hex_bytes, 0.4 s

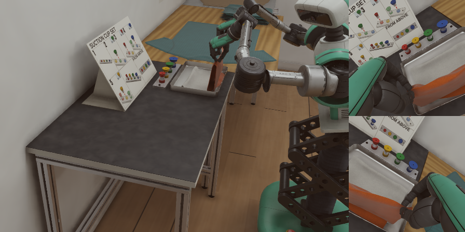R 256 617 1756, -3 99 -14, -97 1 24, 0, tips 14 40 123, 17 54 124, 6 45 63, -10 43 56, -22 42 51. L 212 609 1559, 3 99 13, 97 0 -25, 0, tips 16 -39 122, 17 -54 123, 6 -45 63, -11 -43 56, -22 -42 51. Base. Camera 772, 2 50 87, 100 -4 0

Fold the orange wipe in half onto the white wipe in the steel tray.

7BB9D1985801804863FEE8008008008008008008008008008008008008008008007D35E19997DE805863FFF800800800800800800800800800800800800800800800800800800
